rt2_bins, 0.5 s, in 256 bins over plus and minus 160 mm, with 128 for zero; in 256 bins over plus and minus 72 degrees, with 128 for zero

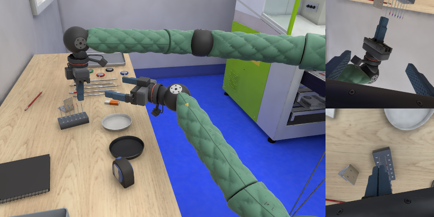R 1043 -407 101, 8 3 -100, -29 96 0, 0. L 908 -321 171, 85 -52 0, 52 85 0, 110. Camera 936 464 541, -20 -84 -51, -98 22 2

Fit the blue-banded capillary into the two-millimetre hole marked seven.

0 128 128 137 128 128 128 250 129 128 128 128 128 128 0
